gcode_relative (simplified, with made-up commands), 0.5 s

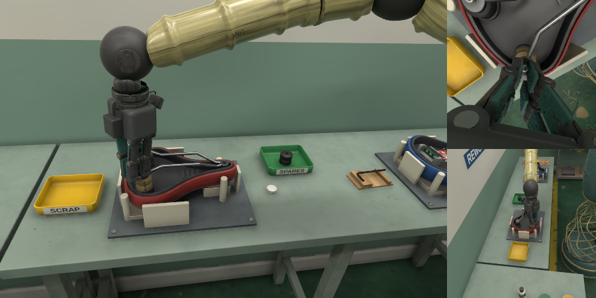R 600 389 123, -4 5 -100, -87 -49 1, 9. Camera 87 383 511, 78 -27 -56, -30 -95 5

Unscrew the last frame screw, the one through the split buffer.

G91 G1 X-6.3 Y-10.9 Z0.2 A0.7 B-0.5 C54.7 S0.0
